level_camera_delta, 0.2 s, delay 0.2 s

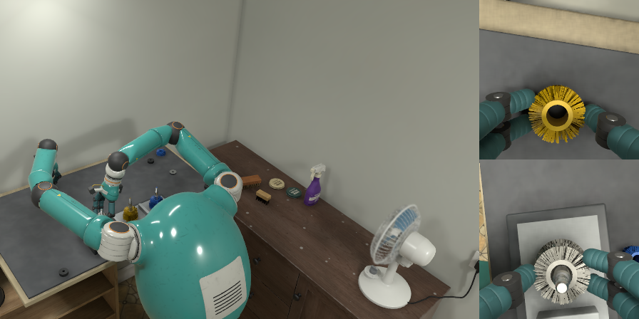R -375 1201 1326, -24 95 -19, -62 0 78, 37, tips 0 -26 145, 12 27 146, -12 28 146. L -673 1294 1582, -18 97 17, 67 0 74, 38, tips 0 27 146, 12 -27 147, -12 -28 146. Base. Camera 1323, 6 56 83, 99 -11 0

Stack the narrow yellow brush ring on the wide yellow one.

R500510500500500500485t500508498i500494499m500493499 L500501500500500500483t500487496i500510498m500509498 B500500500
